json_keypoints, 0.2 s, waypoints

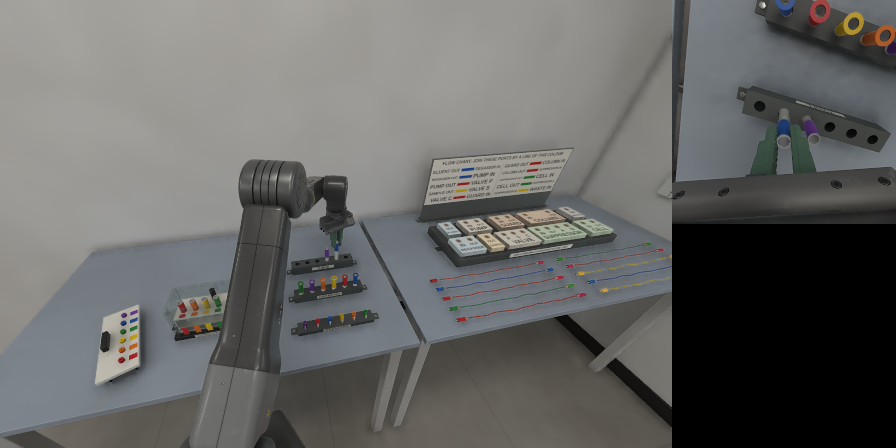R 439 -550 110, 0 0 -100, 13 99 0, 13. Base. Camera -102 -62 691, 62 -55 -56, -67 -74 0
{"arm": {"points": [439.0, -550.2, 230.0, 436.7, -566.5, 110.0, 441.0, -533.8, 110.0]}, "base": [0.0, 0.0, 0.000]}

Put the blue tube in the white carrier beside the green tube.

{"arm": {"points": [436.9, -522.2, 320.0, 435.4, -536.3, 199.9, 439.3, -507.5, 200.0]}}
